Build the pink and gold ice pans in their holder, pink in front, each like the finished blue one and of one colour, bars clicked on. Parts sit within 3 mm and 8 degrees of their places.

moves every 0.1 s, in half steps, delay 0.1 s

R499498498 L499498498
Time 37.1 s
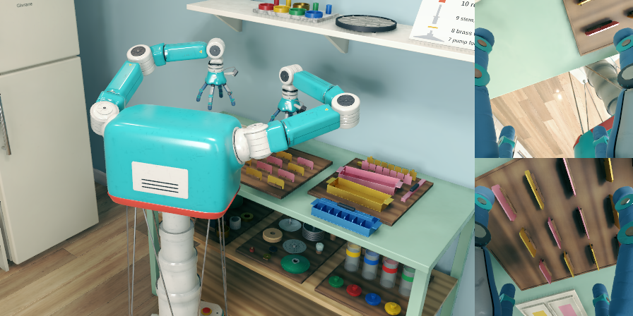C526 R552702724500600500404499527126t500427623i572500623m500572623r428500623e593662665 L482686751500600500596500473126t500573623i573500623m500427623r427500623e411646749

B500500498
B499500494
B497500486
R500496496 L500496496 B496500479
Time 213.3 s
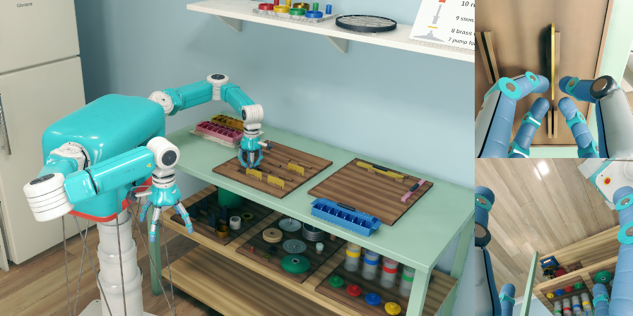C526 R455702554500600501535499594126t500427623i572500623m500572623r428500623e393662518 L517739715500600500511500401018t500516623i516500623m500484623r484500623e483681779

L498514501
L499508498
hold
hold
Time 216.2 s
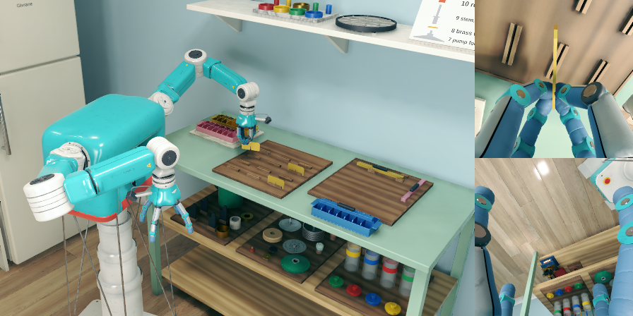C526 R455702554500600501535499594126t500427623i572500623m500572623r428500623e393662518 L513727748499600500554500416001t500507622i507500623m500493622r493500623e457657791

L486496590502464499500
L486496590502464499500e452462498
L488498589500464500500
L487498587500466500500
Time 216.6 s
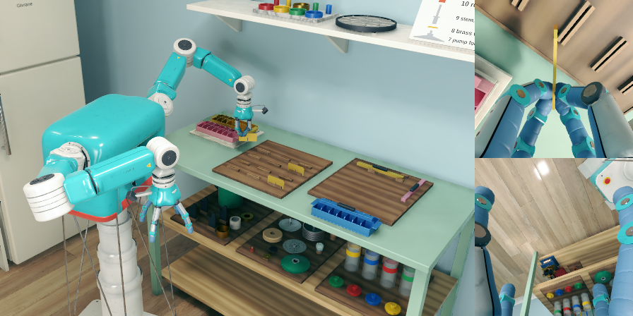C526 R455702554500600501535499594126t500427623i572500623m500572623r428500623e393662518 L510726765500600500572500431001t500507622i507500623m500493622r493500623e448649790

L487498587502466499500
L487498587502464499500
L486498590500464500500
L486498590500464500500
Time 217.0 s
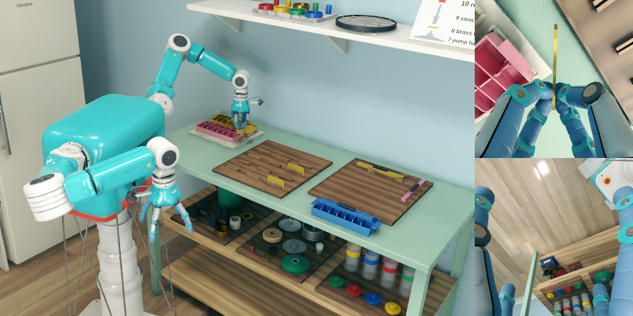C526 R455702554500600501535499594126t500427623i572500623m500572623r428500623e393662518 L507727787500600500590500456001t500507622i507500623m500493622r493500623e441643789

L488498589501464502500
L488498589501466502500
L487498587502466499500
L487498587502464499500
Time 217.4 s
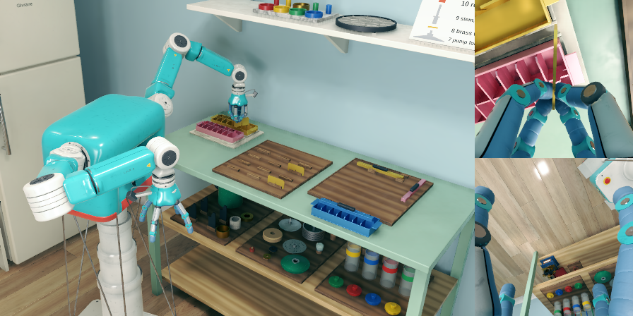C526 R455702554500600501535499594126t500427623i572500623m500572623r428500623e393662518 L504727806500600500598500481001t500507622i507500623m500493622r493500623e441643789

L487500587500464500500
L487504587500466500500m499527478r530500475
L488512574502472499500
L490522550502480499500
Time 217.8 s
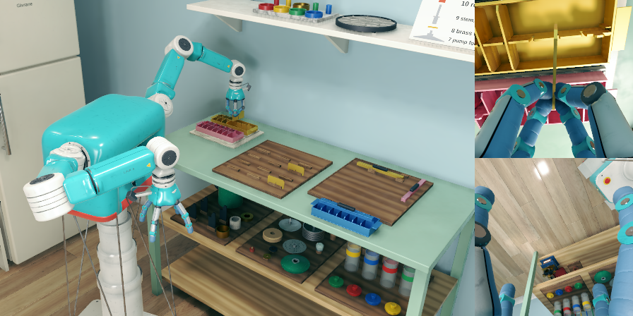C526 R455702554500600501535499594126t500427623i572500623m500572623r428500623e393662518 L502728824500600500600500507001t500507622i507500623m500493622r493500623e444647791

L495522526501488502500
hold
hold
hold
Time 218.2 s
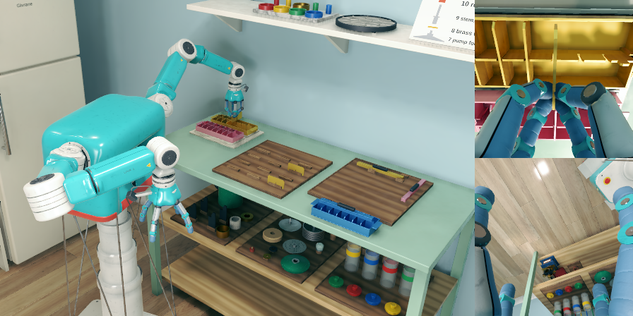C526 R455702554500600500535499594126t500427623i572500623m500572623r428500623e393662518 L501731828499600500599501512001t500507622i507500623m500493622r493500623e446649791

hold
L497508499499502498500
L495518499
L497522499
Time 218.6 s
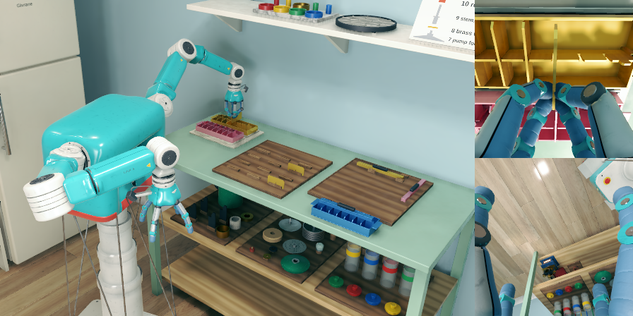C526 R455702554500600500535499594126t500427623i572500623m500572623r428500623e393662518 L501733828500600500599500511001t500507622i507500623m500493622r493500623e446650791

L497522499m499527479
L500526500
L500528500
L498524501
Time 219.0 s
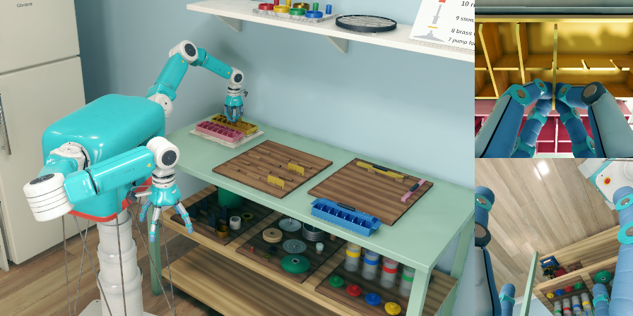C526 R455702554500600501535499594126t500427623i572500623m500572623r428500623e393662518 L501739828500600500599500511001t500507622i507500623m500493622r493500623e448652792

L498514501
L500506500
hold
hold
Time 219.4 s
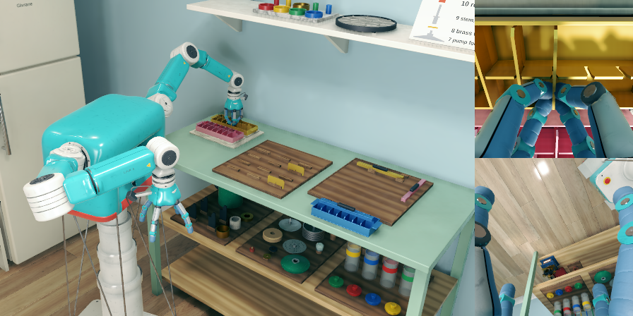C526 R455702554500600501535499594126t500427623i572500623m500572623r428500623e393662518 L501742828500600500599500511001t500507622i507500623m500493622r493500623e448653792

hold
L498500501t500491494i484500490m499515491r517500489
Lt500501500i499500500m500501500r501500500
Lt500501500i501500500m500499500r499500500
L499492498t500502500i502500500m500497500r497500500
L499480498t500503499i503500499m500497499r497500499
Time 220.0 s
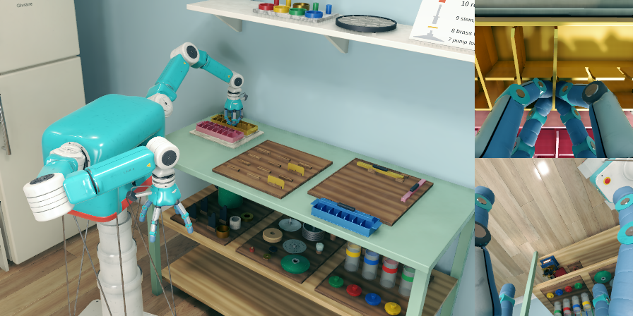C526 R455702554500600501535499594126t500427623i572500623m500572623r428500623e393662518 L501742828500600500599500511005t500509622i508500624m500491623r492500624e448653792

L500466500t500505499i507500499m500495499r493500499
L505456492500496500500t500507500i507500499m500494500r493500499
L511454479500490500500t500504501i505500500r495500500
L528468453500480500500m500497501
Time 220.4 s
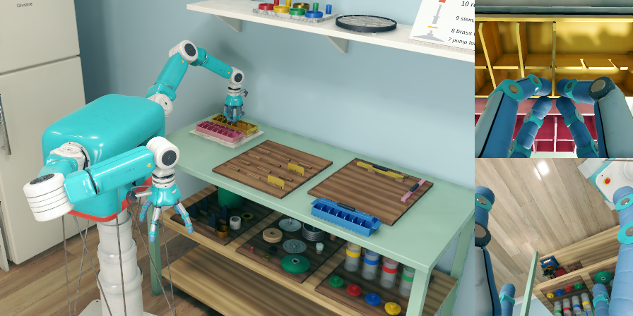C526 R455702554500600500535499594126t500427623i572500623m500572623r428500623e393662518 L501736827500600500599500512014t500514622i513500622m500487622r487500622e447650792

L544484429500470500500e502500499
L552494415500466500500
L554496414500464500500
L552498415498462501500
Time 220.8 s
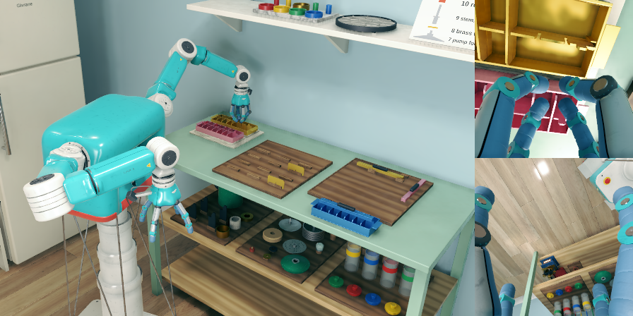C526 R455702554500600500535499594126t500427623i572500623m500572623r428500623e393662518 L511731811500600500594500535019t500516623i516500623m500484623r484500623e448650791

L551500414497462499500
L551500414500464500500
L553498413500464500500
L554498414500462500500
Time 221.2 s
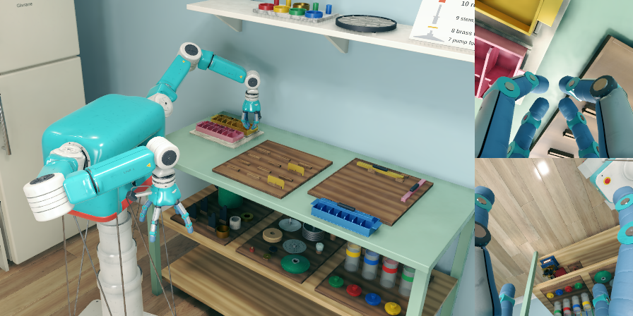C526 R455702554500600500535499594126t500427623i572500623m500572623r428500623e393662518 L523732792500600500581500559019t500516623i516500623m500484623r484500623e455657791

L552498415500462500500
L552498415500464500500
L551498414500464500500
L552498415500464500500
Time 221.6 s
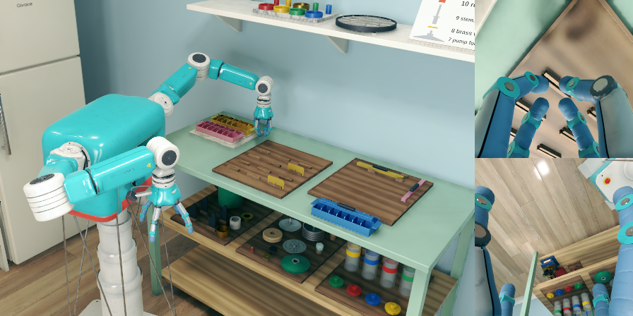C526 R455702554500600500535499594126t500427623i572500623m500572623r428500623e393662518 L535732773500600500562500579019t500516623i516500623m500484623r484500623e467668789

L552498415499464498500
L551498414500462500500
L551496414500462500500e569534447
L552498415500464500500e564526443
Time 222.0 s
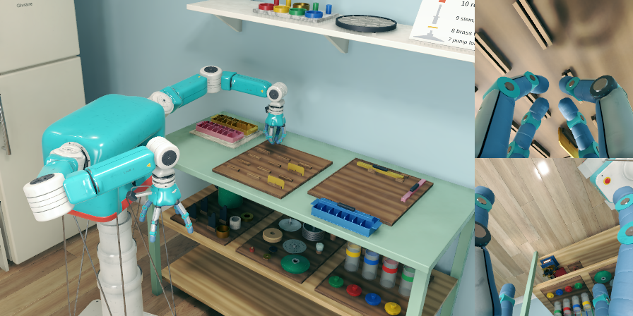C526 R455702554500600500535499594126t500427623i572500623m500572623r428500623e392662518 L546732754500600500537500593019t500516623i516500623m500484623r484500623e482678780

L552498415502464499500
L551498414502464499500
L551498414499464498500
L549504417499464498500
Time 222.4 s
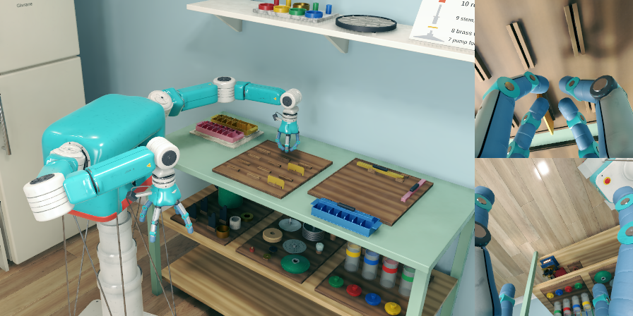C526 R455703554500600500535499594126t500427623i572500623m500572623r428500623e393662518 L558731735500600500511500599019t500516623i516500623m500484623r484500623e495683764

L546512424500468500500
L533524446500478500500
L518532471500488500500
L505522492499494498500
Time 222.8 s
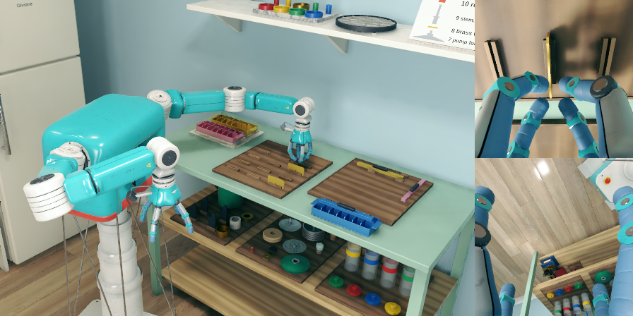C526 R455703554500600501535499594126t500427623i572500623m500572623r428500623e393662518 L567736721499600500490500600019t500516623i516500623m500484623r484500623e502686750

L499506498
hold
hold
L499500498500502500500
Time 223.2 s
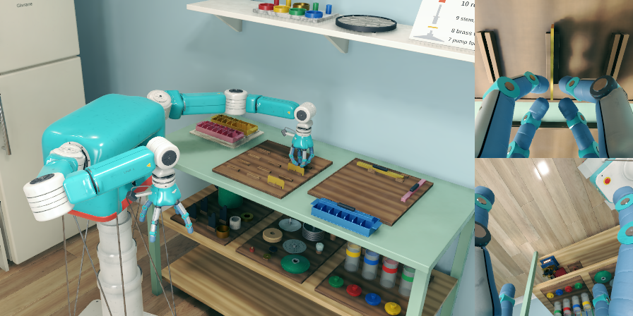C526 R455703554500600501535499594126t500427623i572500623m500572623r428500623e393662518 L568738720500600500488500599019t500516623i516500623m500484623r484500623e502687750

L500504496
L500512496500502500500
L499516498
L498514501
